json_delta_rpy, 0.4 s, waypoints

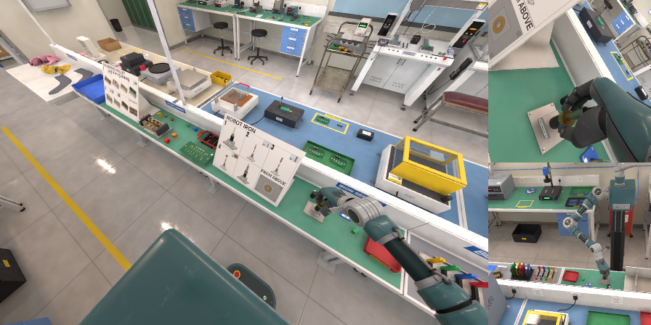R 523 -83 91, 0 0 -100, 78 62 0, 20, tips 15 29 124, 24 63 125, 6 64 125, -10 41 57, -22 41 51. Base. Camera 114 36 756, 49 34 -80, 56 -83 0

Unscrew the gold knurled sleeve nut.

{"arm": {"position": {"x": 1.0, "y": -1.7, "z": -0.5}, "rotation": {"roll": 0.2, "pitch": 0.3, "yaw": 32.6}, "grip": 0.05, "thumb": {"thumb_x": 0.8, "thumb_y": 17.2, "thumb_z": -5.4}, "index": {"index_x": -1.0, "index_y": -7.4, "index_z": -1.6}, "middle": {"middle_x": 0.0, "middle_y": -7.7, "middle_z": -2.8}, "ring": {"ring_x": -0.1, "ring_y": 0.5, "ring_z": -0.4}, "little": {"little_x": 0.4, "little_y": 0.0, "little_z": -0.1}}, "base": {"forward": 0.1, "left": 0.0, "turn_left": 0.0}}
